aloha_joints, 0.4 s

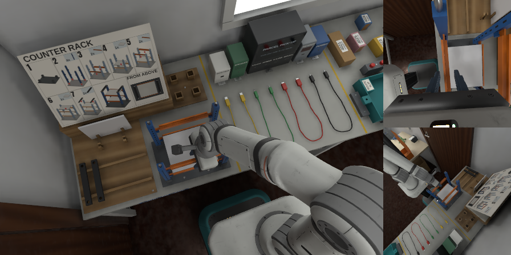R joints -20 7 137 23 33 94, 377 169 1023, 2 23 -97, 100 -6 0, 34. Torso joints 553. Camera 206 235 1894, 30 -10 -95, -35 -94 -1
[-0.355, 0.117, 2.390, 0.405, 0.572, 1.648, 0.31, 0.553]

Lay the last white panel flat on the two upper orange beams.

[-0.320, 0.096, 2.282, 0.428, 0.697, 1.628, 0.31, 0.553]
